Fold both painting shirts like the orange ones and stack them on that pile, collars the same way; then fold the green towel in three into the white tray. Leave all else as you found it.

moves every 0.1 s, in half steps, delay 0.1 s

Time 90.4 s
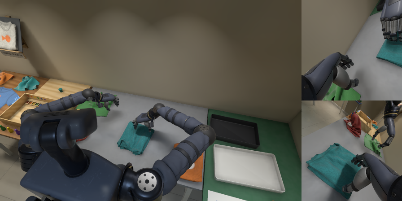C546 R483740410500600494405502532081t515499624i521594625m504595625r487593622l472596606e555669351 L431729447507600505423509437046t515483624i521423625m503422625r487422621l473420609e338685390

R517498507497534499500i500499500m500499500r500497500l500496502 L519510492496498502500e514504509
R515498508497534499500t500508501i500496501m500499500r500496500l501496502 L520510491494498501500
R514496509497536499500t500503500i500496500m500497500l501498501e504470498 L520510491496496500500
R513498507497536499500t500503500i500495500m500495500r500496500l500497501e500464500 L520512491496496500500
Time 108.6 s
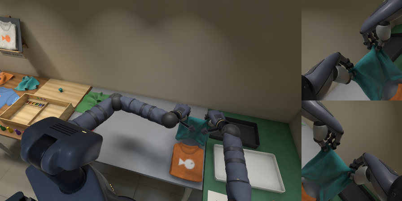C546 R575699392497593537493463593002t517540623i522557626m504556625r487550622l472552609e563665275 L545699400521593530447536423002t517460623i520442626m504444625r487449622l472448609e451672405

R494516489e501502486 L496516488
R492512481e504498482 L494510480
R492508472e505498470 L492510472
R490508464e505496463 L488508465
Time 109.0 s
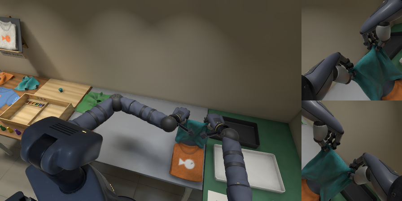C546 R574703389497593536493463593002t517540623i522557626m504556625r487550622l472552609e563665272 L544703397521593530447537423002t517460623i520442626m504444625r487449622l472448609e451673405

R488508461 L487508459
R487508459 L487510459
R487510459 L487510459
R487514459 L488514461
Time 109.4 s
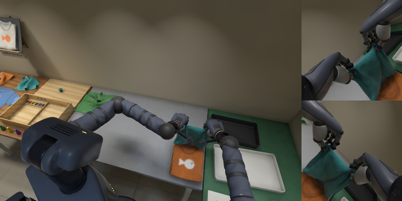C546 R571705380498593537493463593002t517540623i522557626m504556625r487550622l472552609e564665263 L542705388521593530447537423002t517460623i520442626m504444625r487449622l472448609e453675403

R487516459 L487516459
R487518459 L487518459
R486520460 L487518459
R487520462 L488520461e511508487
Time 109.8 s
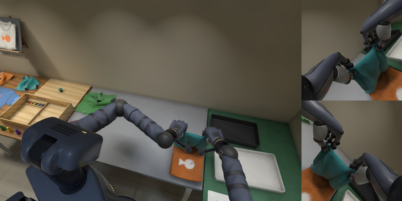C546 R569709371498593537493463593002t517540623i522557626m504556625r487550622l472552609e564666254 L539708379521593530447537423002t517460623i520442626m504444625r487449622l472448609e456678401

R489520463 L488522464
R490522464502500499500 L488522465502500499500
R488524465 L488522465
R489522467503498501500 L489522467503500501500
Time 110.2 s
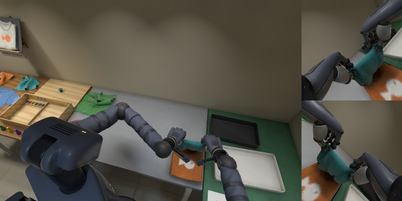C546 R566713363498593537493462592002t517540623i522557626m504556625r487550622l472552609e563667246 L537713371522593531448538424002t517460623i520442626m504444625r487449622l472448609e458681397

R491520471 L490522469503500501500
R493520474502500499500 L493520474502500499500
R491520478502500499500 L492520477502500499500
R493518479 L493518479
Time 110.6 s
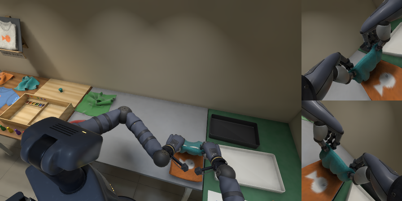C546 R565718357498592539493461592002t517540623i522557626m504556625r487550622l472552609e562669239 L535718365522592532448539424002t517460623i520442626m504444625r487449622l472448609e461685394

R492516481 L495514482502500499500
L497510490
R499502498 L498504496
hold
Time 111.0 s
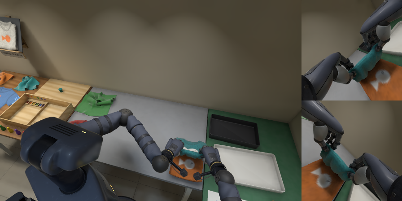C546 R564721354498592539493461592002t517540623i522557626m504556625r487550622l472552609e561670236 L534721362522592533448540425002t517460623i520442626m504444625r487449622l472448609e462687391

hold
hold
hold
hold
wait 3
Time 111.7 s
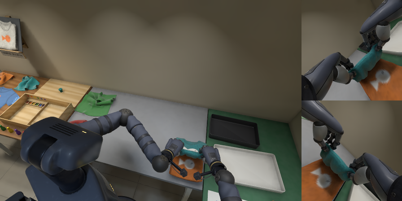C546 R564721354498592539493461592002t517540623i522557626m504556625r487550622l472552609e561670236 L534721362522592533448540425002t517460623i520442626m504444625r487449622l472448609e462687391

hold
R497506490502500499500 L496506493
R495514482 L494514485e508502489
R493520479502500499500 L492520477503500501500
R494524476 L492522477
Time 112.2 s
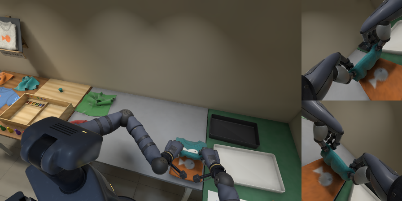C546 R563723352498592540492460591002t517540623i522557626m504556625r487550622l472552609e560671234 L534723360522592533448540425002t517460623i520442626m504444625r487449622l472448609e462687390

R493526474503500501500 L491526475502500499500
R492526472 L490528473502500499500e504530478
R492528472502500499500 L490528472502500499500e500538475
R492530472 L491528471502500499500e508518477
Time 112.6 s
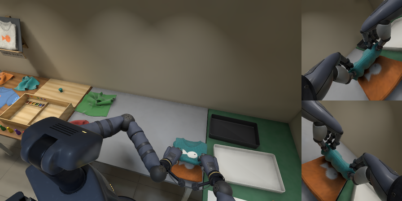C546 R561729346498591542492458591002t517540623i522557626m504556625r487550622l472552609e558673229 L532729354522591535448541425002t517460623i520442626m504444625r487449622l472448609e464692386

R492528472502500499500 L491528475504500498500e517490482
R493528474504500500500 L492528477504500500500e524478481
R494528476 L492528477503500501500e522478482
R493528479504500498500 L492526477502500499500e521482480
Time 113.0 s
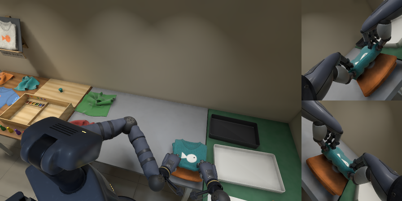C546 R560735340499590544492456590002t517540623i522557626m504556625r487550622l472552609e556676224 L530735348523590537448544426002t517460623i520442626m504444625r487449622l472448609e467692382

R495524482504500498500 L492524481504500498500e518488479
R495522482 L493522483e514496479
R497518486502500499500 L494518485503500501500e511496483
R498516488504500498500 L496516488e509498484
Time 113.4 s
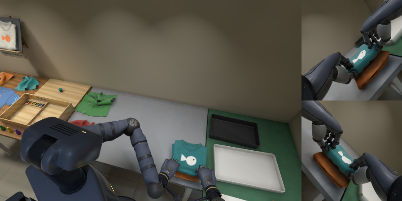C546 R559740336500589545492455589002t517540623i522557626m504556625r487550622l472552609e553680220 L529740344524589539449546427002t517460623i520442626m504444625r487449622l472448609e471689378

R497516490 L497514490502500499500e507500487
R498512492502500499500 L496512493502500499500e505502488
R500506496 L498506496e503500494
hold
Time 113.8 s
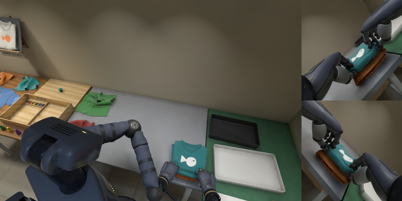C546 R559743334500588547492453588002t517540623i522557626m504556625r487550622l472552609e551683218 L528743342524588541449547428002t517460623i520442626m504444625r487449622l472448609e473689375

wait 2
Rt500514494i499488495m500496498r500501500l500501500 Lt500486495i500512496m500505498r500499500l500498500
Rt499502499i499498498m500503500r500509501l500507501 Lt499498498i501503498m500497499r500491501l499492501
Rt498489501i499509499m500511500r500514500l500516500 Lt499512501i501493499m500489500r500487500l499484500
Rt498484501i499512499m500513500r500517500l501518500 Lt498516501i500489499m500487499r500483500l500484500
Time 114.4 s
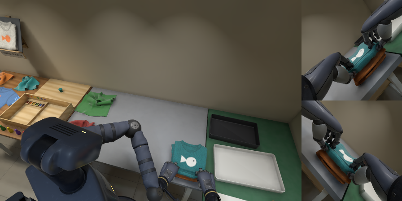C546 R559743334500588547492453588003t517539623i522558626m504557625r487553622l472554610e551684218 L528743342524588541449547428003t517460623i521441626m504443626r487447622l472445610e473689375

Rt498484501i500512499 Lt498517502i500488500m500490500r500489499l501489499
Rt499492501i500506500r500507500 Lt499509501i500494500r500493500l501494499
Lt500502500
Li500501500
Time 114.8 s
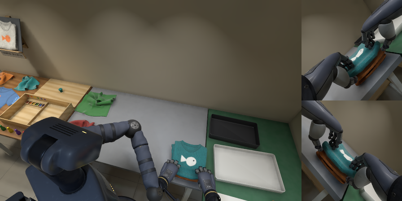C546 R559743334500588547492453588032t515523624i521571625m504570625r487569622l473572610e551684218 L528743342524588541449547428033t515477625i521429625m504430625r487431622l472429609e473689375

Ri500499500
L500500500
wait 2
R497500495 L497500495498502501500
R494500489498500501500 L496500488496506502500e493512504
R495498487496500502500t500501500 L494498485496508502500e489518506
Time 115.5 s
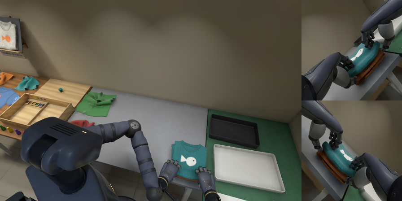C546 R558743333500588547492453588032t515523625i521570625m504570625r487571622l473572610e550683217 L528743341524589540448546428031t515476624i521430625m504430625r487430622l473428609e473689375

R496498484496500500500 L493498486494508501500e491514505
R495500482496500500500 L493498486494508501500e489512510
R495498482496500500500 L493500486495510503500e489512510
R497498486496500500500 L493498488493512504500e487512514
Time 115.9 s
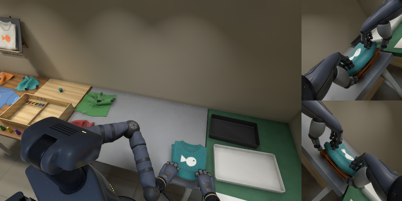C546 R557743330500590544492456589031t515524625i521570625m504570625r487571622l473572610e550680215 L527743338525591534442542430031t515476624i521430625m504430625r487430622l473428609e470692376

R499496489496500500500t500499500i500501500m500501500r500501500l500501500 L494496489492512502500t500501500i500499500m500499500r500499500l500499500e484510517
R497496495492502502500 L495494496491514505500e480512522
R499492498488506502500t500497500i500503500m500503500r500503500l500503500 L496490500490516507500t500503500i500497500m500497500r500497500l500497500e475514529
R504482500487508500500e516456514 L494484506491516509500e472512533
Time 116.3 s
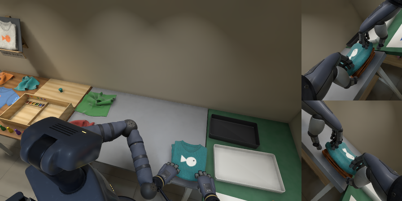C546 R557742327500592539493461592033t515523625i521571625m504571625r487572622l473573610e551677214 L526742336525593526434536434033t515477624i521429625m504429625r487429622l473427609e467695380

R507474501488510502500e512460510 L492478506492516511500e478498535
R507468501486510503500t500497500i500503500m500502500r500502500l500503500e506472503 L489470506490518512500t500503500i500497500m500498500r500497500l500497500
R509460500484512504500 L488460507490518512500
R512454501485512501500t500496500i500503500m500503500r500503500l500504500 L486454507492518511500t500503500i500497500m500497500r500497500l500497500
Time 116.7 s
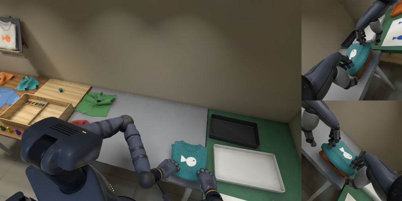C546 R559737327501596529500471596039t514520625i521574625m504574625r487574622l473576610e553669216 L524736337520597516423526441039t515480624i521426625m504426625r487425622l473423609e462695387

R510454502487510500500 L485454510492516511500
R510458502488510502500t501497500i500502500m500503500r500503500l500502500 L485458510491514509500t500503500i500498500m500497500r500498500l500497500
R510462502490508503500 L489462508493512508500
R505472502492504502500 L492474506497510506500m500499500l500499500
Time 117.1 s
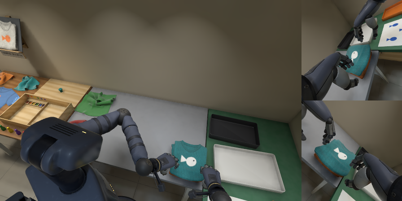C546 R561727327502598520509480598045t515516625i521577625m504577625r487578622l473580610e553666216 L520727338514599508415516450045t515483624i521423625m504423625r487423622l473420609e458689394

R503488501 L496488502
hold
R500500500
hold
B500500503
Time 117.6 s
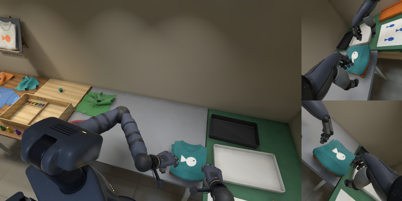C546 R562725327502599517510483598047t515516625i521577625m504578625r487578622l473580610e554665217 L520724338512599507413514452047t514484624i521423625m504422625r487422622l473420609e457687396

B500500512
B500500526
L499500503 B500500539
R497500504 L497500504 B500500550
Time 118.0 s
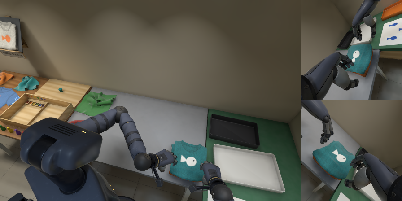C546 R560725332501598517506483598047t515516625i521577625m504578625r487578622l473580610e556665222 L518724342512599508415514449047t515484624i521423625m504422625r487422622l473420609e453687397

R497498504 B500500560
R497498504 B500500567
L498498501 B500500571
Le499492503 B500500573
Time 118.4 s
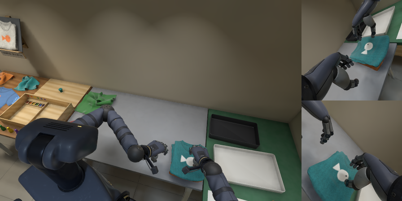C546 R550724354498599517489483598047t515516625i521577625m504578625r487578622l473580610e566665245 L506725356511599509425514435047t515484624i521423625m504422625r487422622l473420609e433687400

L498500501 B500500573
L498500501500498500500 B500500570
B500500565
B500500557
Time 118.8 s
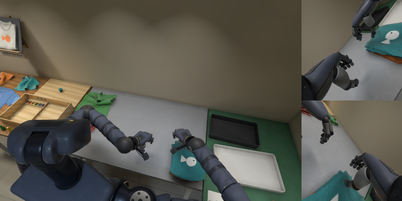C546 R532725379494599516467483593047t515516625i521577625m504578625r487578622l473580610e571665276 L488724372508599512442514420047t515484624i521423625m504422625r487422622l473420609e407686397

L501500497 B500500547
B500500536
R503500496 L504500498 B500500523
L504500498500502500500 B500500510
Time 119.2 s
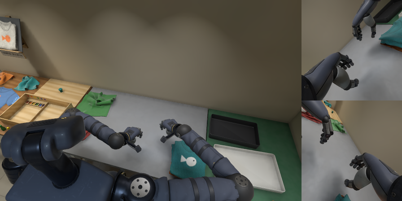C546 R516724393492599515454483587047t515516625i521577625m504578625r487578622l473580610e571665298 L475724379506599513455514412047t515484624i521423625m504422625r487422622l473420609e391687393

R504500498
hold
hold
hold
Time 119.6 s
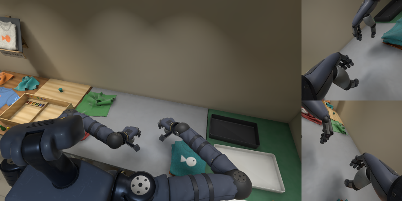C546 R515725394492599515452483586047t515516625i521577625m504578625r487578622l473580610e571665300 L474724380506599513456514411047t515484624i521423625m504422625r487422622l473420609e389687392

B500500501
B497500507
B490500520
R497498499 B482499536
